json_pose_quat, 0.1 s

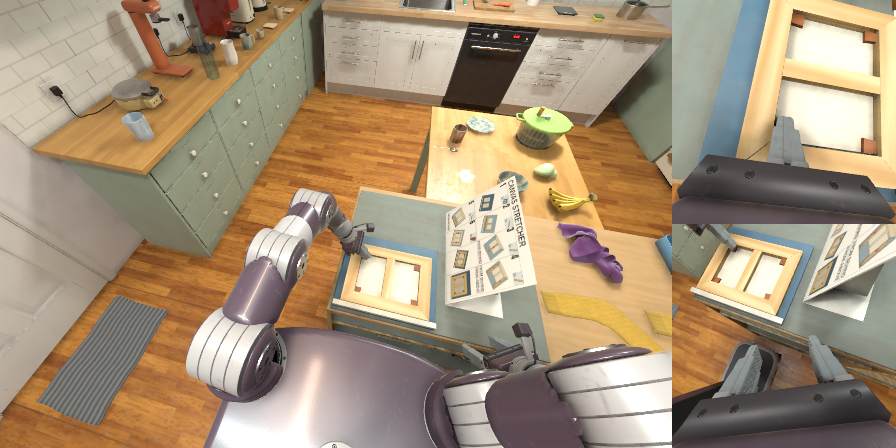R 237 -303 214, 50 27 -82, 49 -87 1, 66. L 525 20 50, -1 -56 -83, -100 2 0, 0. Base. Camera 13 16 934, 57 14 -81, 23 -97 0
{"right": {"position": [0.237, -0.303, 0.214], "rotation": [0.070, -0.923, -0.246, -0.289], "gripper": 0.066}, "left": {"position": [0.525, 0.020, 0.050], "rotation": [0.212, 0.669, -0.682, 0.205], "gripper": 0.000}, "base": [0.000, 0.000, 0.000]}

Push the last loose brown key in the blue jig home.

{"left": {"position": [0.525, 0.017, 0.048], "rotation": [0.215, 0.668, -0.681, 0.209]}}
